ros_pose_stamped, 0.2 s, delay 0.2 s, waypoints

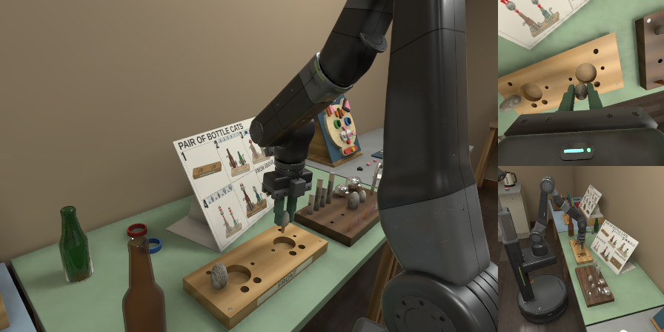R 383 -215 109, 0 0 -100, -44 -90 0, 23. Base. Camera 124 390 483, 48 -80 -35, -85 -53 5
pose: {position: {x: 0.3831, y: -0.2147, z: 0.1087}, orientation: {x: 0.974, y: -0.228, z: 0.000, w: 0.001}}
gripper: {position: 0.0232}
base: {forward: 0.0000, left: 0.0000, turn_left: 0.000}

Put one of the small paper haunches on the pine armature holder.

pose: {position: {x: 0.3923, y: -0.1881, z: 0.0963}, orientation: {x: 0.974, y: -0.228, z: 0.001, w: -0.003}}
gripper: {position: 0.0184}
base: {forward: 0.0001, left: -0.0002, turn_left: 0.000}
